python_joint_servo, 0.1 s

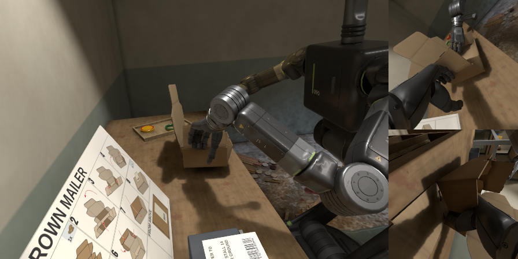R joints 49 55 -64 112 43 -29 -43, 525 -151 829, 78 -3 -62, 3 100 -1, 0, tips 20 46 121, 17 57 126, 5 53 125, -12 47 121, -28 50 108. L joints 55 33 -34 99 77 -82 -41, 517 121 931, 24 -6 -97, -14 99 -10, 61, tips 15 -9 124, 21 -85 125, 4 -84 125, -13 -85 122, -28 -87 110. Torso joints 248. Base. Camera 595 757 1277, -7 -92 -39, -99 10 -6
right.servo_j([0.857, 0.953, -1.125, 1.962, 0.756, -0.508, -0.744])
right.gripper.move(0.000)
right.move_thumb(0.020, 0.046, 0.121)
right.move_index(0.017, 0.057, 0.126)
right.move_middle(0.005, 0.053, 0.125)
right.move_ring(-0.012, 0.047, 0.121)
right.move_little(-0.028, 0.050, 0.108)
left.servo_j([0.966, 0.581, -0.589, 1.732, 1.335, -1.423, -0.722])
left.gripper.move(0.061)
left.move_thumb(0.015, -0.009, 0.124)
left.move_index(0.021, -0.085, 0.125)
left.move_middle(0.004, -0.084, 0.125)
left.move_ring(-0.013, -0.085, 0.122)
left.move_little(-0.028, -0.087, 0.110)
torso.move(0.248)
base.move(0.000, 0.000, 0.000)

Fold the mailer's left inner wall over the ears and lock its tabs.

right.servo_j([0.800, 0.941, -1.101, 1.945, 0.653, -0.470, -0.722])
right.move_thumb(0.020, 0.073, 0.106)
right.move_index(0.020, 0.034, 0.116)
right.move_middle(0.004, 0.044, 0.121)
right.move_ring(-0.012, 0.045, 0.120)
right.move_little(-0.027, 0.050, 0.108)
left.servo_j([0.982, 0.548, -0.631, 1.756, 1.274, -1.384, -0.825])
left.move_index(0.021, -0.084, 0.125)
left.move_middle(0.004, -0.085, 0.125)
left.move_little(-0.028, -0.087, 0.109)
